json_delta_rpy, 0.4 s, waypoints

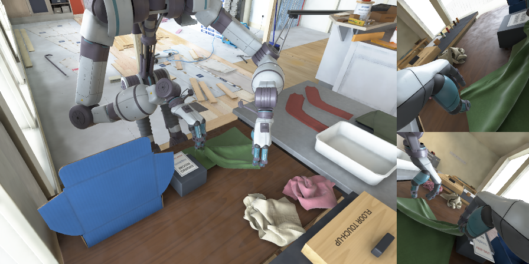R 535 -82 113, 39 0 -92, 92 0 39, 0, tips 21 50 152, 30 63 154, 5 62 153. L 671 116 41, -1 0 -100, -80 60 0, 45, tips 21 -26 153, 30 -91 155, 6 -90 154. Base. Camera 1116 -518 736, -63 47 -61, 58 82 3

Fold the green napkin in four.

{"right": {"position": {"x": -0.2, "y": -0.1, "z": -0.2}, "thumb": {"thumb_x": 4.9, "thumb_y": 31.4, "thumb_z": -14.7}, "index": {"index_x": -1.8, "index_y": -21.6, "index_z": -10.9}, "middle": {"middle_x": 1.3, "middle_y": -9.4, "middle_z": -4.8}}, "left": {"position": {"x": -1.8, "y": 0.3, "z": -7.4}, "rotation": {"roll": -0.1, "pitch": -0.1, "yaw": 0.1}, "thumb": {"thumb_x": 0.2, "thumb_y": -0.1, "thumb_z": 0.0}, "index": {"index_x": 0.5, "index_y": -0.4, "index_z": -0.6}, "middle": {"middle_x": 0.0, "middle_y": -0.1, "middle_z": 0.0}}, "base": {"forward": -0.2, "left": -0.1, "turn_left": 0.0}}
